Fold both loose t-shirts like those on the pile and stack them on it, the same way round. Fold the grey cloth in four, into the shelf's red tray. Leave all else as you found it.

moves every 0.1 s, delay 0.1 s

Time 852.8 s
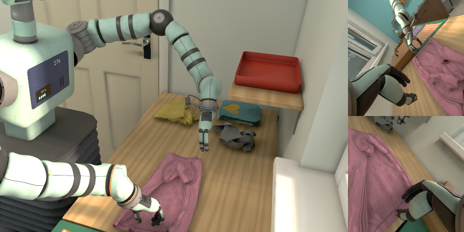C531 R485670387491599508599509508027t513520604i518559605m504559605e420581342 L529647446508598484516514598028t512481605i517441605m503441605e489563515

R506505497500500494500
R506502499500500495500t500499500i500501500
R503490503499499496500
R499478507497498498500m500501500
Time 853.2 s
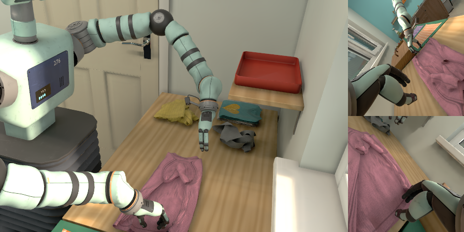C531 R489671386499600508600501508028t513519604i518560605m504559605e418586341 L529647446508598484516514598028t512481605i517441605m503441605e489563515

R497473509496498499500e503480501
R497472510496498500500t500499500
R498472510496498500500
R498474509497498500500
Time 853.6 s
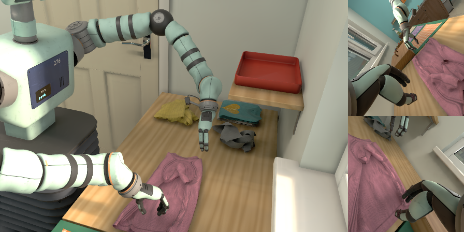C531 R488660390500600503599500511029t512519604i518560605m503560606e418579341 L529647446508598484516514598028t512481605i517441605m503441605e489563515

R498484505498499500500
hold
hold
hold
R485506502500504500500
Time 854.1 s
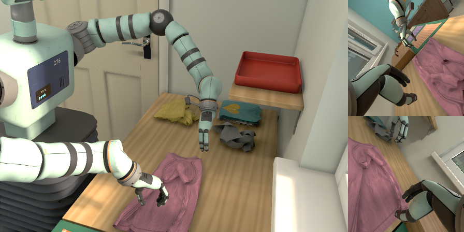C531 R488655391500600500599500513029t512518604i518560605m503560606e419575341 L529647446508598484516514598028t512481605i517441605m503441605e489563515

R471513503500509500500
R467515502500511500500
R468515502500512500500
R468515503500511500500e494515497
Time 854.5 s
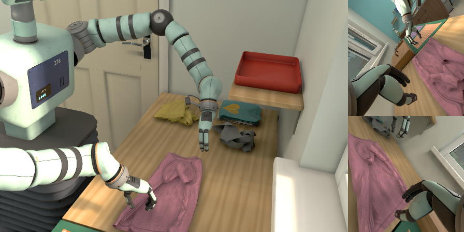C531 R478660392500600500600500501029t512518604i518560605m503560606e415580339 L529647446508598484516514598028t512481605i517441605m503441605e489563515

R470515503500510500500
R481514502500507500500
R492513501500503501500
R497513500500502501500
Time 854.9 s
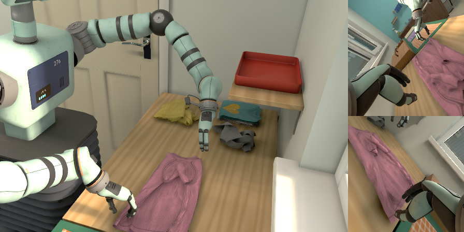C531 R467667392501600500599499487029t512518604i518560605m503560606e412587337 L529647446508598484516514598028t512481605i517441605m503441605e489563515

R498513500
R498513500500501500500
R498512501500502500500
R499506501
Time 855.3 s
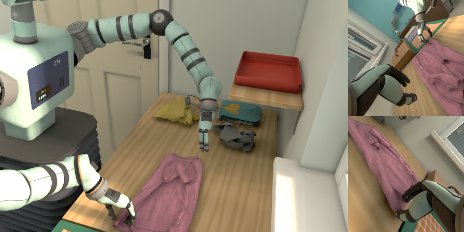C531 R466674392500600500599500484029t512518604i518560605m503560606e412592338 L529647446508598484516514598028t512481605i517441605m503441605e489563515

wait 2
Rt500502500i500498500m500498500
Rt501507499i500496499m500497499
Rt501514497i500492498m500495498
Rt501517495i500490497m500494498
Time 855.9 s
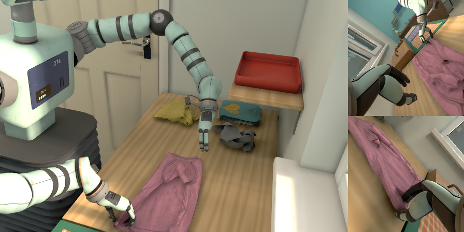C531 R466675392500600500599500483026t513520604i518559605m504559605e412593339 L529647446508598484516514598028t512481605i517441605m503441605e489563515

Rt500498501i500501501m500499501
Rt500496501i500503501m500501501
Rt500501500i500499500m500499500
Rt501512497i500492498m500496499
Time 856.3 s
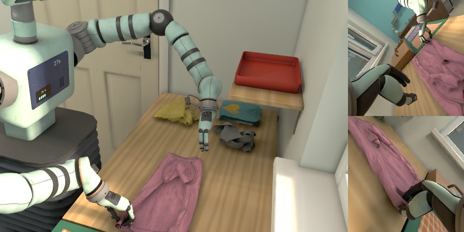C531 R466675392500600500599500483015t513527603i518555605m503556605e412593339 L529647446508598484516514598028t512481605i517441605m503441605e489563515

Rt501513496
Rt501511496i499493498m500496498
Rt501508498i499495499m500496499
hold
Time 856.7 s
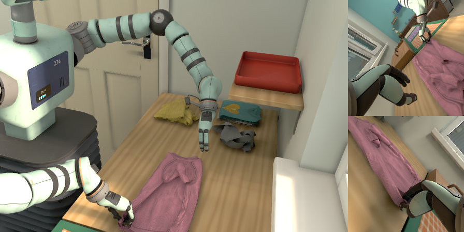C531 R466675392500600500599500483001t514537601i518549603m504552604e412593339 L529647446508598484516514598028t512481605i517441605m503441605e489563515

Rt501507497i500494498m500497500
Rt501508497i500492498m500496500
Rt501509496i500491497
Rm500497499
Rt501510496i500491497m500497499
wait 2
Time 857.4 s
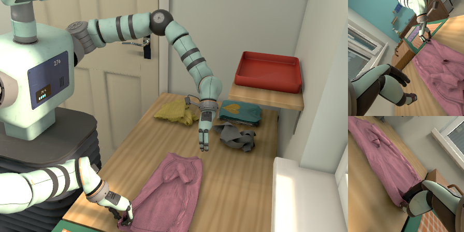C531 R466675392500600500599500483000t514537602i518548604m503548604e412593339 L529647446508598484516514598028t512481605i517441605m503441605e489563515

Rt501511496m500497499
Ri499491497
R501494500500500504500
R504490499501500509500t501511495i499490496m501496498
R505488499502500511500t501512495i499489496e513479505
R506487499502500512500
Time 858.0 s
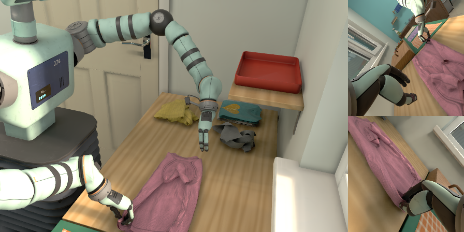C531 R466674392493600501598507483000t514537602i518548605m503548604e414590339 L529647446508598484516514598028t512481605i517441605m503441605e489563515

R510489498502500512500
R513492497502500513500
R515492496502500513500
R515493496503500513500m500495499
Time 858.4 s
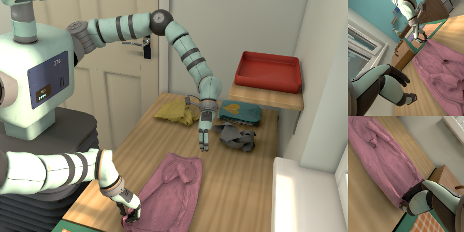C531 R470670391474597504595526484000t514537602i517548605m504547604e420582342 L529647446508598484516514598028t512481605i517441605m503441605e489563515

R514497496502500511500
R514501497502500509500
R515503496502500509500t501513495m500496498
R514503496501500508500i499489496m500496498
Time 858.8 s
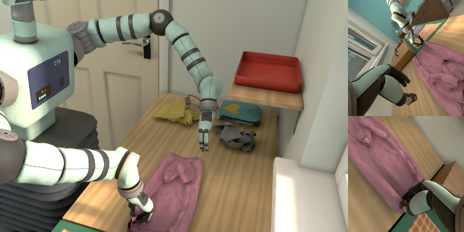C531 R477669389458590507589543485000t514537603i517548605m504547605e427579347 L529647446508598484516514598028t512481605i517441605m503441605e489563515

R511505498501500505500
R507507499500500503500t501513494i500488495m500495498
R506507499500500502500
R505506499500500502500
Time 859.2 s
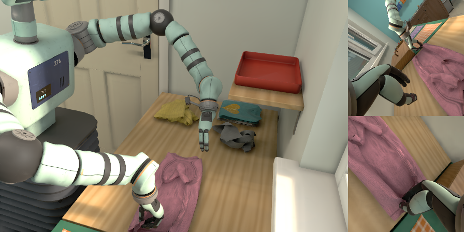C531 R482672388449586509585552486000t514537603i517548605m504547605e432583351 L529647446508598484516514598028t512481605i517441605m503441605e489563515

R503503500
hold
hold
hold
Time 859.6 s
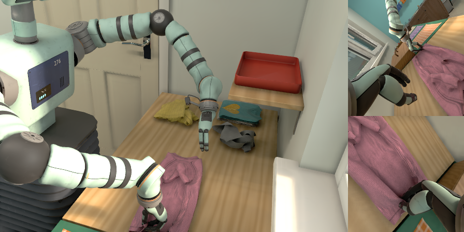C531 R484674387447585509583553486000t514537603i519548605m504547605e433585352 L529647446508598484516514598028t512481605i517441605m503441605e489563515

hold
hold
R499498499
hold
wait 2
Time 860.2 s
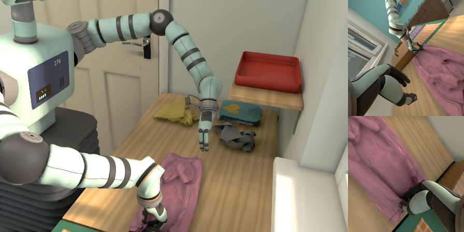C531 R484673387448585509584553486000t514537603i519548605m504547605e433585352 L529647446508598484516514598028t512481605i517441605m503441605e489563515

R500498500500500498500i498489496 L499499503499501500500
R500498500500500496500t500506498i498493498m500498499 L500499506498501500500
R500498500499500495500t499495501i499501500m500503500 L500499507498501500500
R501498500499500495500t499492501i500502500m500504500 L499500507498501500500
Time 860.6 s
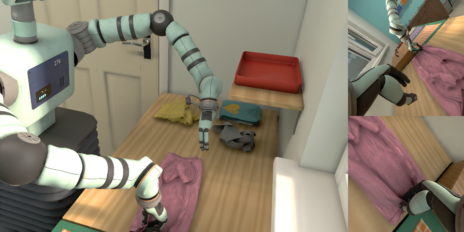C531 R484673387451587509586550486000t514537603i518548605m504547605e432584351 L529647448508598482517516597028t512481605i517441605m503441605e489564517

R503498499499500494500t499488501i500506500m500507500 L499500507498501500500
R504499498498500493500t499492501i500503500m500503500e500499500 L500500508498501500500
R505500498499500493500t500493500i500505500m500504500 L500500508
R505500498499500493500t500497500 L500499508499501501500
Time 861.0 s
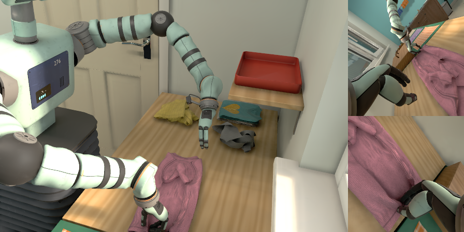C531 R486674386460591507590541485013t513526604i518552605m504552605e431584350 L530648451507598480519519596028t512481605i517441605m503441605e490565520

R505500498498500493500t500497500i500503500m500503500 L500499508498501501500
R504498499499500492500t500498500i500503500m500503500 L501500508t500501500i500499500m500499500
R502488503499497491500t500497500i500503500m500503500 L501501510498501500500
R500477506499494491500t500497500i500503500m500503500 L500501511498501500500t500502500i500498500m500498500
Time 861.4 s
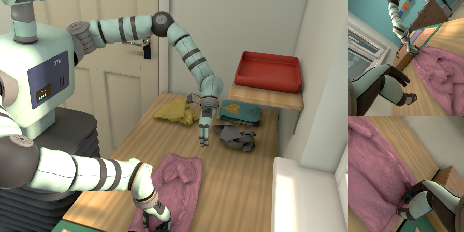C531 R489673385470595505594530485020t513523604i518556605m504556605e430584349 L530649454506597477520521596028t512481605i517440605m503440605e490567523

R499471507499492491500t500496500i500503500m500503500 L500501512498501500500
R498471508499491492500i500503500m500503500 L500501511498501501500
R497479515499489494500 L501501508
R497487522498487497500 L500501505499500500500
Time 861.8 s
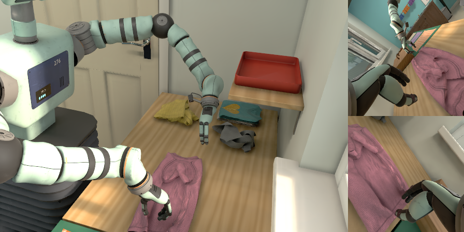C531 R489662389483599500598517497027t512520604i518559605m504559605e425579345 L531650459505596474521524595031t512483605i517439605m503439605e490569527

R497489524498486498500 L499500504
R497489525498485498500t500499500e509494507 L499499504
R496489525498485498500e509494507 L498500504
R496489525498485497500i500501500m500501500e508495507 L498500504
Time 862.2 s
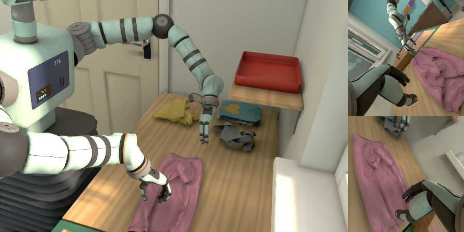C531 R489658399487599494597514519028t512519604i518560605m504560605e427577347 L531650461505596474521525595031t512483605i517439605m503439605e490570529

R496489525499486497500 L499499503
R496489525499486498500t500499500 L499500503
R497490525498485498500 L499501504
R497489525498485498500 L499500504499500500500
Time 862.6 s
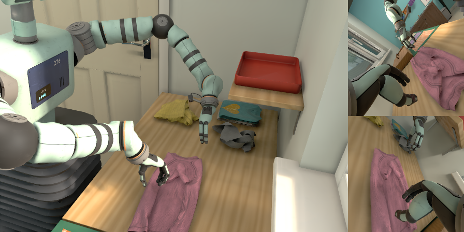C531 R487653410493599489591511540030t512518604i518561605m504561605e431574350 L531651462505596474521525595031t512483605i517439605m503439605e490570529

R496489524498486498500 L499500504
R496489525498486498500i500501500m500501500 L498500504
R496489525499485497500 L498499503
R496490523499486498500 L498499503
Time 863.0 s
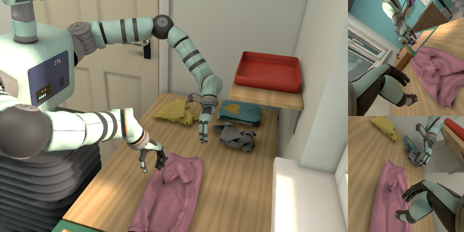C531 R486649421500599485580509559031t512518604i518561605m504561605e435572355 L531652464505596473521526594031t512483605i517439605m503439605e489571531

R497493513499492499500
L499499500
hold
hold
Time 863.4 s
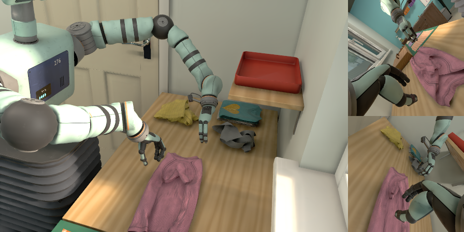C531 R486647426503599484574509567031t512518604i518562605m504562605e437570357 L531652464505596473521526594031t512483605i517439605m503439605e489571531

hold
R499499500
L498498500
L498498499
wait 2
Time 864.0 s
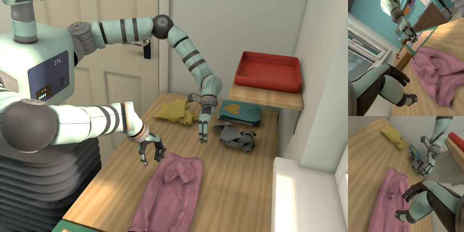C531 R486647426503599484574509567031t512518604i518562605m504562605e437571357 L531652464505596473521526594031t512483605i517439605m503439605e489571531

hold
R504505517499495499500 L498503499501500500500
R509512534499490498500 L496508499502500499500
R511514540499488497500 L497510499503500498500
R511514540499488497500 L497510499503500498500
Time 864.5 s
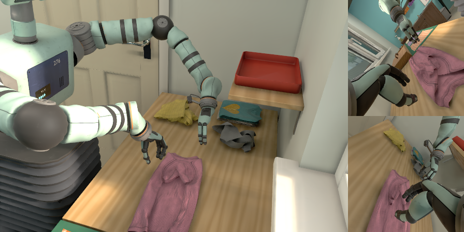C531 R488650433505598483569509572031t512518604i518562605m504562605e442574363 L530654464505596474521524595031t512483605i517439605m503439605e490572531

R510514539498489497500i500499500m500499500e520513534 L496509499503500498500
R510514538498489497500i499500500m500501500e518512536 L496509498503500498500t500499500i500501500m500501500
R510514539499488497500t501504500i500497500m500499500 L496509498503500498500
R510514539499488497500t501499500i500499500m500501500 L496509498503499499500
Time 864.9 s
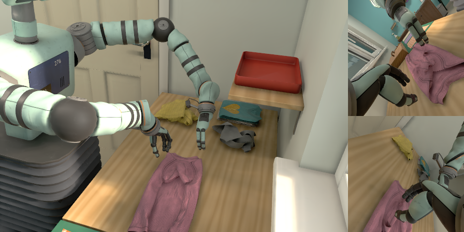C531 R493657451512598482555509583031t512518604i518561605m504561605e450579378 L529659463508597479522519596031t512483605i517439605m503439605e490573529

R510514539499488497500t501503500i500497500m500499500 L496509498503499499500
R509514536499489497500t500498500i500501500 L497510498503500498500
R505516521500494499500 L497512498
R502517506 L496515499502500499500
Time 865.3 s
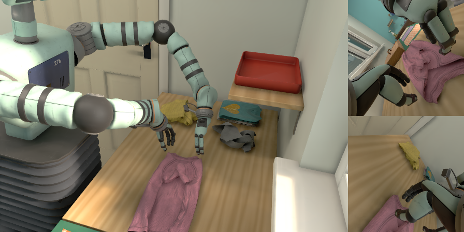C531 R498664468518597482540509591028t513519604i518559605m504561605e455586394 L528664463510598483521514597030t512482605i517440605m503439605e490575527

R500516499501500500500 L496517498503500499500
R499516498501500501500 L497516497503500499500
R500517499501500501500 L497516498502500499500
R499516500501500501500 L497515499502500499500
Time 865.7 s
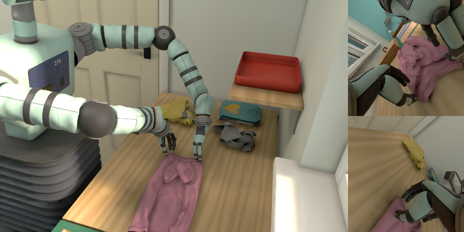C531 R499672469517597483538509592031t513518604i518561605m504561605e455593397 L527672462511598487522511597030t512482605i517440605m503440605e491580524

R499509499 L497509500
hold
Lt501501500
Rt500502500i500499500
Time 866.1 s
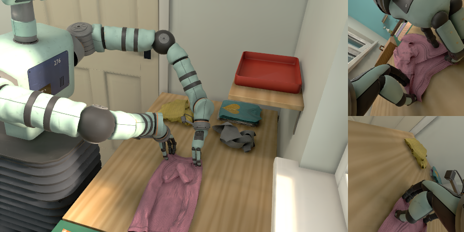C531 R499677470516597485538508592031t513517604i517561605m504561605e454596398 L527677462512599488522509597029t511481604i517440605m503440605e491583523

Rt500507499i500496499m500498499 Lt502499500i500502500m500502500
Rt501514497i500491498m500496499 L499500499t502494499i500504499
Rt502519495i500487497m500494498 Lt502488498i500508499m500504499
Rt502516496m500494499 Lt502484496i500510497m500505498
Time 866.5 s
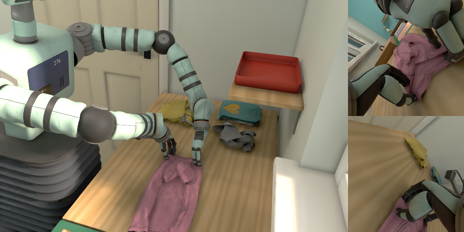C531 R499677470516597485538508592019t513526603i517555604m504558604e454596398 L527677462512599488522509597025t512479604i517442605m503441605e491583523

Rt501508498i500495499 Lt502485496i500510497m500505498
Rt500498501i500500501m500499501 Lt501488497i500509498m500505499
Rt499496502m500499501 Lt501492498i500507499
Rt500498502 L499499499t501492497i500506498m500504499
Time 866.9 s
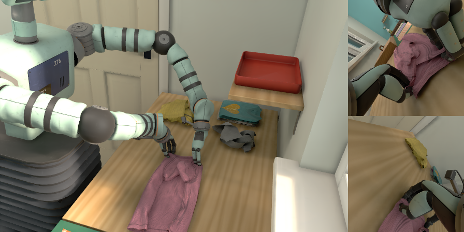C531 R499677469516597484538509592007t514533601i517551603m504554604e454596398 L527677462512599488522509597005t514466601i517450603m503446604e491583523

R498499499i500499500m500498500 Lt500491497i500508498m500505499
Rt500502500i500498500m500498500 L498499499m500505499
Rt500503499i500497500m500498500 L498499499t500491497
Rt500504499i500496500m500497500 Lt500492497m500504499
Rt501506498i500495499 Lt500491497i499508498
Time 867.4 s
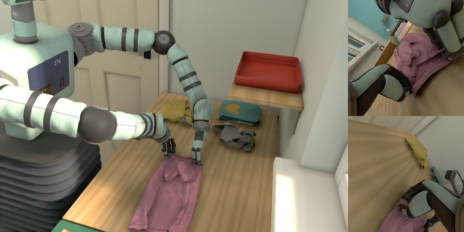C531 R499677469516597484538509592006t513532603i517550604m504552604e454596398 L527677462512599488522509597001t514465602i518452604m503449604e491583522

Rt501509497i500493498m500496499 Lt500490496i499509497m501505499
Rt501511496i500492497m500496499 L499500498t500489496
Rt501512496i500491497m500496499 L499500498t501488495i500510497m501505499
R499500499t502513495i499490496m500496499 Lt501487495i500510496
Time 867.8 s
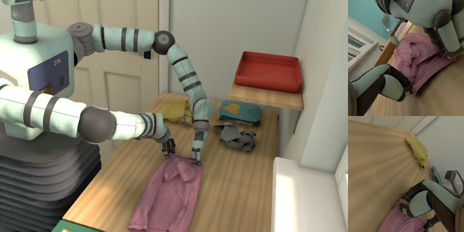C531 R499677469516597484538509592002t513534602i518548604m504548604e454596398 L527677461512599488522509597001t514465602i517452604m504451604e491583522

Ri499489496 Lm500505498
Rt502514494m500496498 Li499510496
R499500498 L498500499t501486494
hold
Rm500496499 Li500511496
R499500499i500488496
R499499499 L499499499t501486494
R499495500499500499500t502515494 L500495500499500500500m500505498
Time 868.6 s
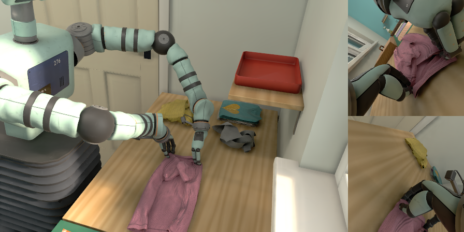C531 R499677469516597484538508592001t513534603i518548605m503547604e454596398 L527677461512599488522509597000t514465602i517453604m504452604e491583522

R499490501498500498500m501496498 L502490502497500501500
R499487502497500497500t501513496i498490496m501497499 L502487502497500501500
R500487503498499497500t500506499i498493498m500499500e502489505 L502487504497500500500
R502491508498499497500t500504499i498494498 L504491508497500500500
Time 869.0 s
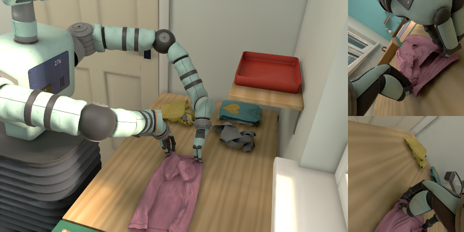C531 R500674470519597482539510592000t513535603i519548605m504546604e454594398 L528674462511598485522512597000t514465602i517453605m504453604e491582524

R504496513 L506495512498500500500
R505498515499500498500t501505498i500493498m500498500 L507497514498500500500
R506497515 L506498514498500500500
R506497515500500498500 L506498514498499499500i500512495
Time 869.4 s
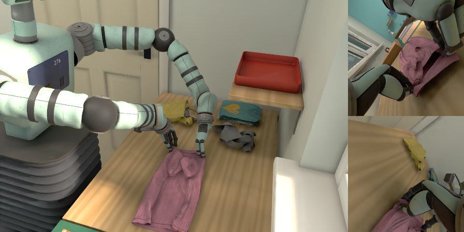C531 R502672475522595480538511592000t512534603i517548605m503546604e455592404 L531672467511598481522516596000t514465602i517452605m504453604e490582528

R505497514499500497500t501506498 L507497514498500499500
R505497515499499497500 L506497514498500499500
R505497515499499497500 L506497514
R505498515 L507497514498500500500
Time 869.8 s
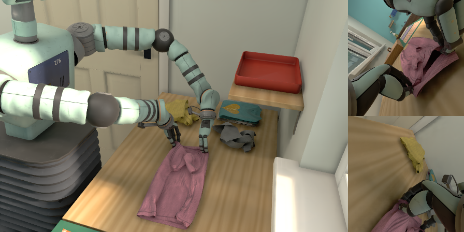C531 R505671482525594479538511592000t513534603i518547606m503546605e455594412 L534671473512597478522519596000t514465602i519453605m504453604e490584532

R505498514500500498500e496513514 L506497513498500500500t501485494
R502498508500500498500e497512507 L503498508
R500498501
Lm500505498
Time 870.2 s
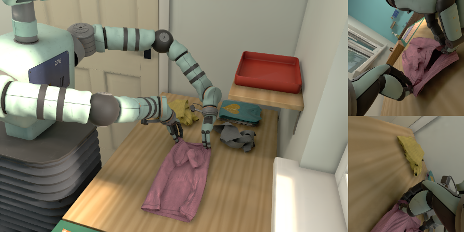C531 R508671487527594478538511592000t513534603i518547606m503546605e453597418 L537671478512596476521521595000t514465603i519453605m504453604e489586535

hold
hold
R498498500
hold
